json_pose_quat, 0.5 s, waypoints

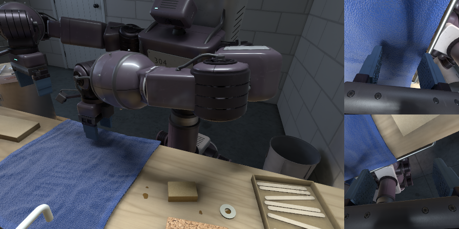R 570 -243 1104, 0 0 -100, 0 -100 0, 94. L 516 -40 1002, 0 -1 -100, -97 -26 0, 60. Camera 846 412 1376, -74 -44 -51, -54 84 6
{"right": {"position": [0.570, -0.243, 1.104], "rotation": [0.000, -1.000, 0.001, 0.000], "gripper": 0.094}, "left": {"position": [0.516, -0.040, 1.002], "rotation": [0.003, 0.793, -0.609, 0.004], "gripper": 0.060}}

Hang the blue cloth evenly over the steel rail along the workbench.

{"left": {"position": [0.519, -0.039, 0.976]}}
